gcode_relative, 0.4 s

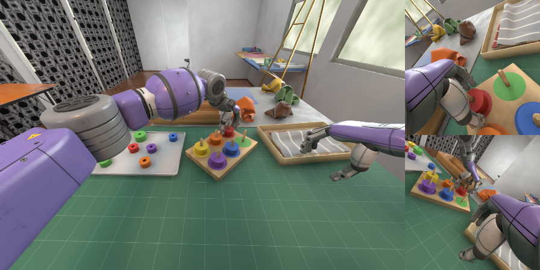R 433 -274 122, 16 7 -98, 92 36 18, 60, tips 15 9 125, 21 84 125, 4 84 125, -13 85 122. L 674 -107 50, 0 0 -100, -69 73 0, 60, tips 15 -9 124, 24 -84 125, 6 -84 125, -10 -40 66. Base. Head 0 37. Camera 220 0 361, 80 0 -60, 0 -100 0

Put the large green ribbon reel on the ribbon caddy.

T2 G91 G1 X-0.2 Y7.8 Z46.8 A0.0 B-0.5 C0.5 S60.1
